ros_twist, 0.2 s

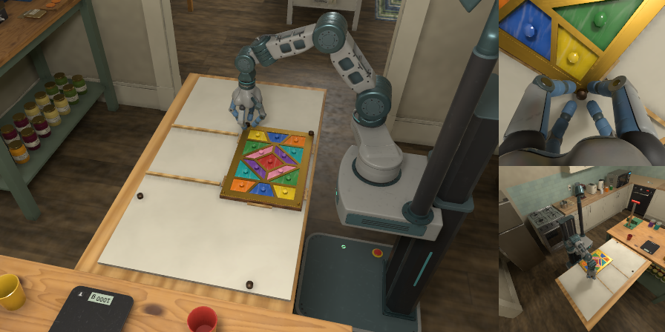R 531 -174 900, 0 0 -100, 99 -15 0, 34, tips 0 -27 157, 26 0 157, 0 26 157, -27 0 157. Base. Camera 242 1056 1894, 16 -70 -70, -98 -22 0

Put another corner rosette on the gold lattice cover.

twist: {linear: {x: 0.001, y: 0.000, z: 0.013}, angular: {x: 0.00, y: 0.00, z: 0.00}}
gripper: {position: 0.036}
thumb: {thumb_x: 0.000, thumb_y: 0.006, thumb_z: 0.004}
index: {index_x: 0.000, index_y: 0.000, index_z: 0.000}
middle: {middle_x: 0.000, middle_y: 0.000, middle_z: 0.000}
ring: {ring_x: 0.000, ring_y: 0.000, ring_z: 0.000}
cmd_vel: {linear: {x: 0.000, y: 0.000}, angular: {z: 0.00}}
